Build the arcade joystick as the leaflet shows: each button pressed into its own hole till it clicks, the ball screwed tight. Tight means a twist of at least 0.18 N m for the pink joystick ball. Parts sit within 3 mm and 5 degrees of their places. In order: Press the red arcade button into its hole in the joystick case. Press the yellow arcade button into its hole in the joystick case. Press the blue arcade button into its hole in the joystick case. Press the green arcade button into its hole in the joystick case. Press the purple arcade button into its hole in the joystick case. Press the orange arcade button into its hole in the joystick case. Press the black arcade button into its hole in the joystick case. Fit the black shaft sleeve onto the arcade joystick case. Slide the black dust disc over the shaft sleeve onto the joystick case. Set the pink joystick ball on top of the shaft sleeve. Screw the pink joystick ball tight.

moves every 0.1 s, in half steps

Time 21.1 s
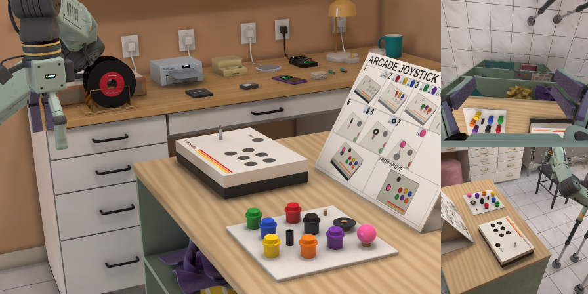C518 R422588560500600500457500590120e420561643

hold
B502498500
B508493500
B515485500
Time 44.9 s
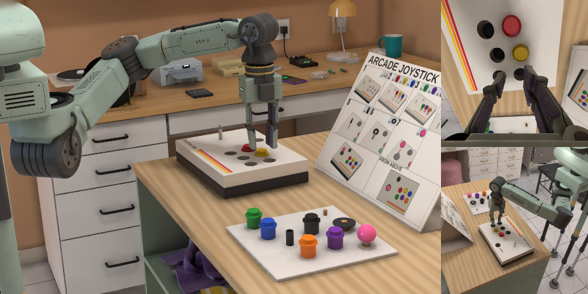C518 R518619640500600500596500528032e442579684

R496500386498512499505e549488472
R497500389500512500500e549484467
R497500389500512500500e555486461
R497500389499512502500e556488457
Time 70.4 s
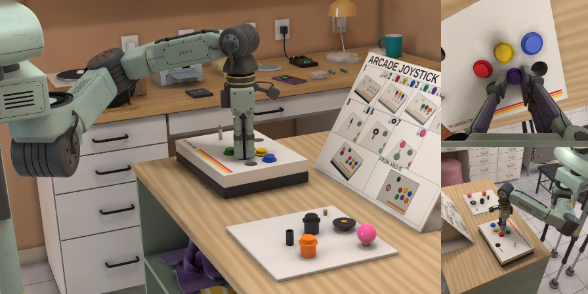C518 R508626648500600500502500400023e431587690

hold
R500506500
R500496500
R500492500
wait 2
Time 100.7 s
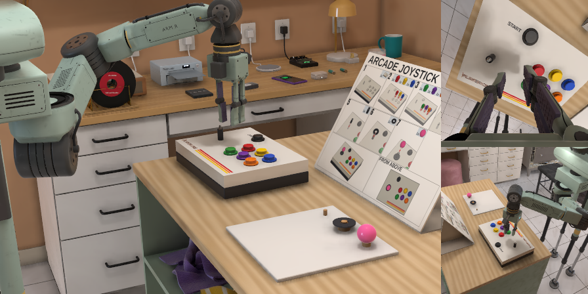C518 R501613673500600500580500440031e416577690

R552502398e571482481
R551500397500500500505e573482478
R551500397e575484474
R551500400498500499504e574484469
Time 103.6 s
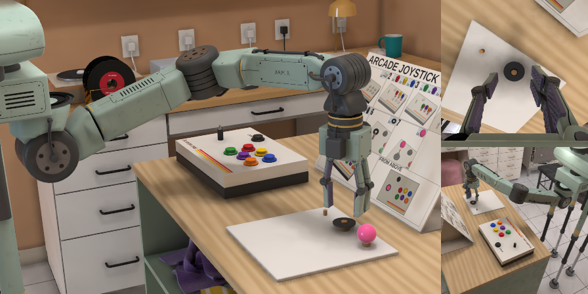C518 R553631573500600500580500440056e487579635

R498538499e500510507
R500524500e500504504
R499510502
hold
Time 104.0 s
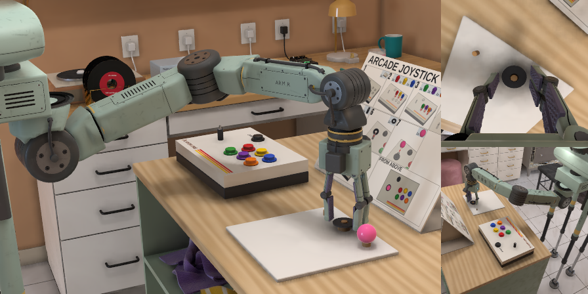C518 R553637573500600500580500440054e488580635

R500500500
R500500500500500500460
R500500500500500500460
R500500500500500500460
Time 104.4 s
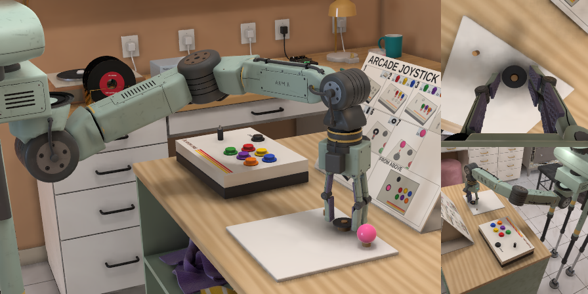C518 R553637573500600500580500440047e488580636

R500500500500500500460
R500500500500500500490
R500500500500500500490
R500500500500500500490
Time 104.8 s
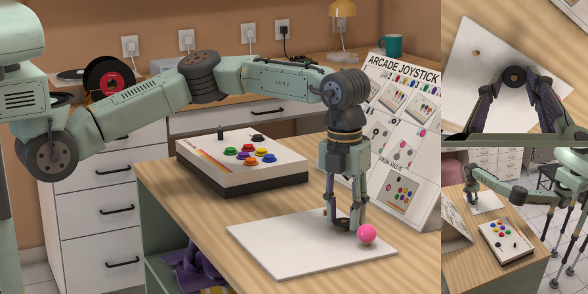C518 R553637573500600500580500440042e488580636

hold
hold
hold
R500482500
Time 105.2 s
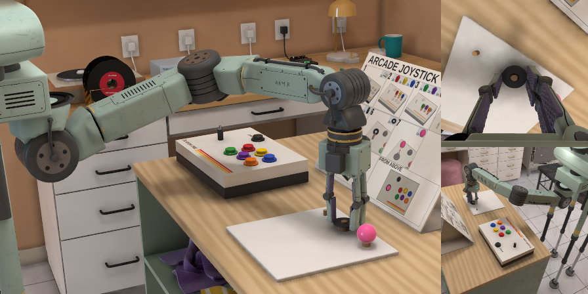C518 R553637573500600500580500440042e488581636

R500460500
R500430500
R498408503e488458485
R489402521e478450501
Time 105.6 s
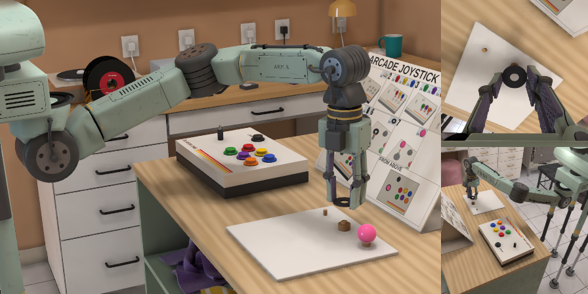C518 R553626573500600500580500440042e487575634

R477416544e471456524
R464446572e460470560
R454478592e449484584
R450498601e450508594
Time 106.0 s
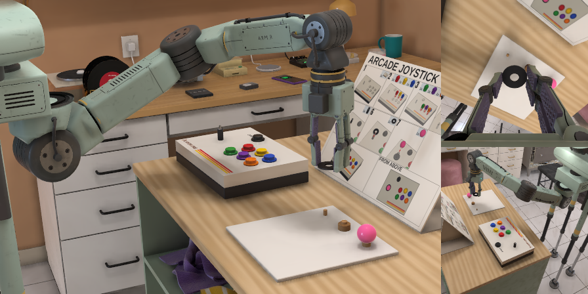C518 R546611586501600500580499440042e478568644

R449502603e450522594
R449502600
R448502602
R448502602e431508575
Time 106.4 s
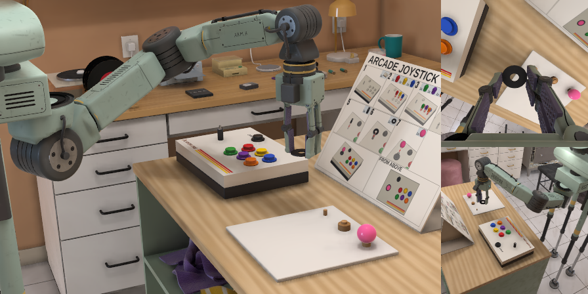C518 R535611607501600500580499440042e466572663

R449502603e427506567
R449502603e425508562
R449502603e425514559
R449500603e419502550
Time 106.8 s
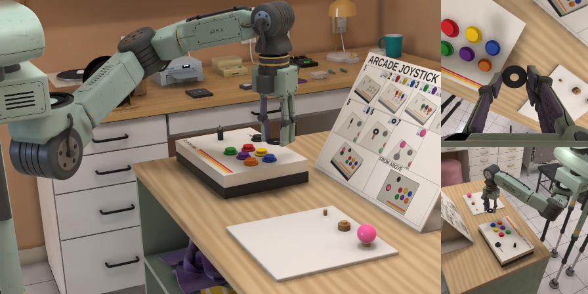C518 R524612629501600500580499440042e450574677

R449500600e417498542
R449500600e419506539
R449502600e424514535
R450502601e426518531
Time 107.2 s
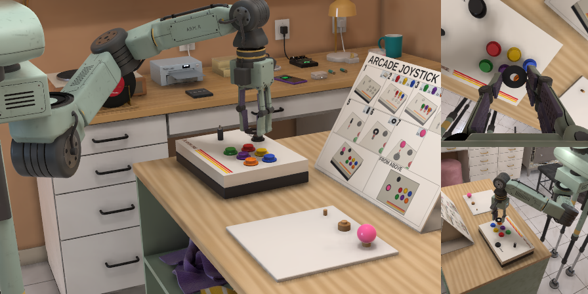C518 R514612647501600500580499440042e433575685

R449500603e426518527
R449500600e430516522
R450500598e435514516
R451502597e435502509
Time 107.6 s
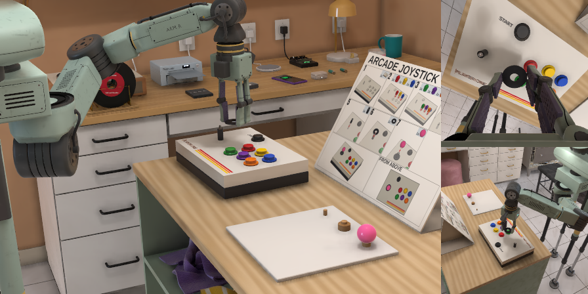C518 R503612669500600499580499440042e418579690

R455504590e440500505
R468516562e459508505
R484526533e480516506
R495520511
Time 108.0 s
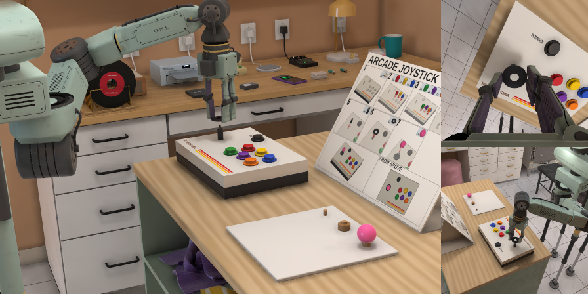C518 R495615685500600500580500440042e409580691

hold
hold
R500506500
R502512501
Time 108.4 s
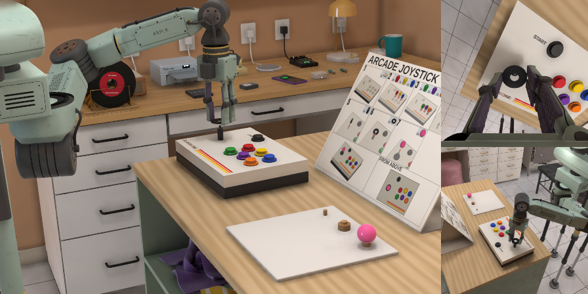C518 R495616685500600500580500440042e408581692

R500516500
R501518498
R500520500
R500522500e494504501
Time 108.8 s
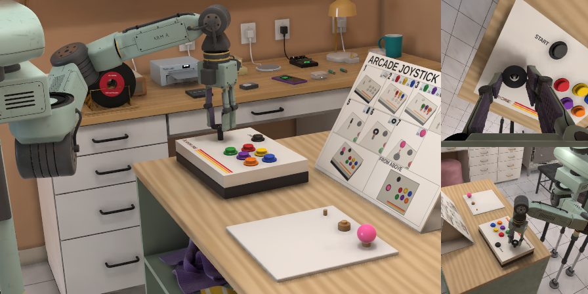C518 R495620685500600500580500440042e408583692

R500526500e489492498
R500528500e489484495
R500526500e490488496
R500518500
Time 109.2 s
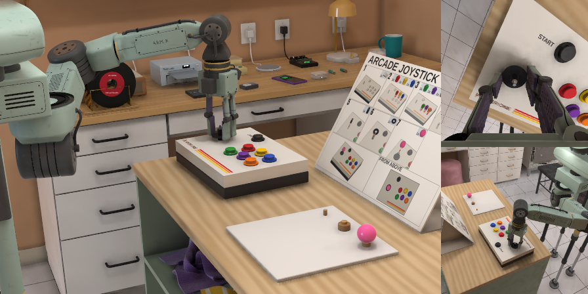C518 R495625685500600500580500440042e406581692

R500512500
R500508500
hold
hold
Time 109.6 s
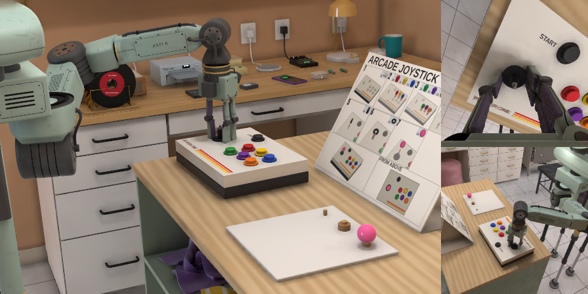C518 R495627685500600500580500440042e406582692

R500502500500500500510
hold
hold
hold
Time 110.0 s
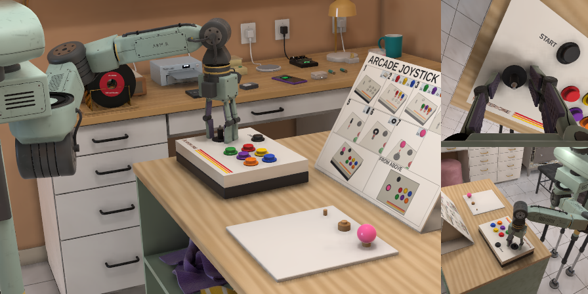C518 R495627685500600500580500440052e406582692

hold
hold
R500490500
R500472500
R504450493500498500500
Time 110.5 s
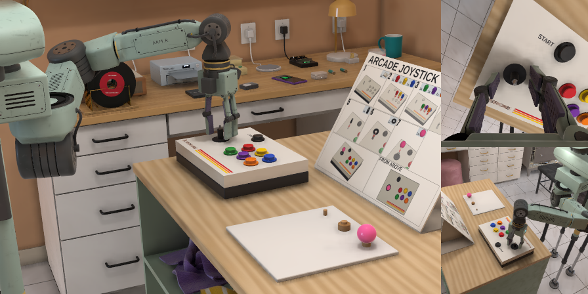C518 R495623685500600500580500440052e406581692

R511430479500494500500e516460486
R523436453500486500500e528452482
R537464422500476500500e544460483
R546492404500470500500e556470483
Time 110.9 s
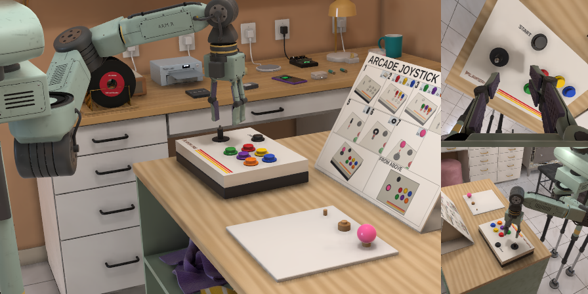C518 R499613676500600500586500448052e412573689

R551500397500466500500e561470479
R550500399500466500500e568486482
R551500397498468499500e578504485
R550502399498468499500
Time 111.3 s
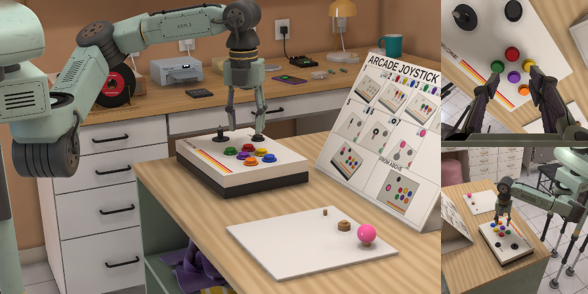C518 R511613652500600500596500473052e427570685

R550500394498466499500e586508476
R550500394500466500500
R550500399498468499500
R550500399498468499500e584506456
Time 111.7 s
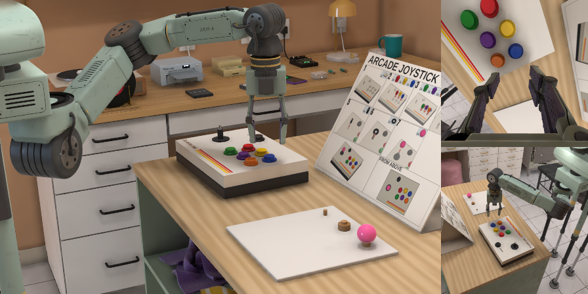C518 R522613630500600500600500497052e445569678

R550500399498468499500
R550502399500468500500
R549500396501466498500
R549498396499466497500e577506435
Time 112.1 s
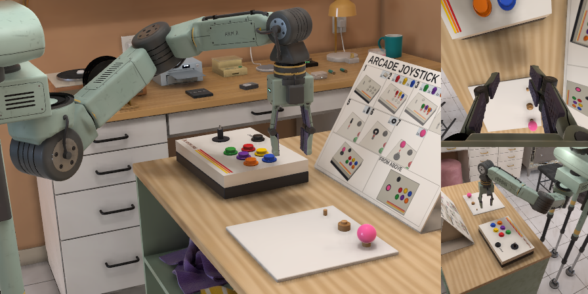C518 R533613609500600501598500521052e462569666

R550498399499468497500
R550500399498468499500
R550502399500468500500
R551500397498468499500e554496407
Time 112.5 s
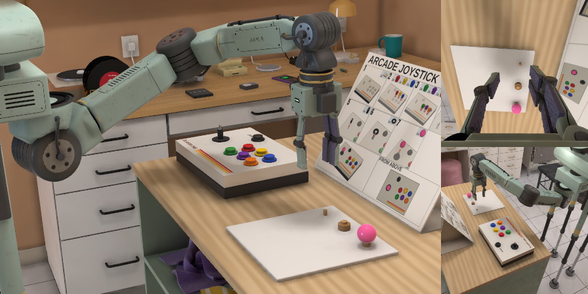C518 R542613590499600500591501541052e477571649

R551500397499468497500e549494401
R551502397499468497500e544500397
R550506399499468497500e542508392
R548522405501472498500e535518397
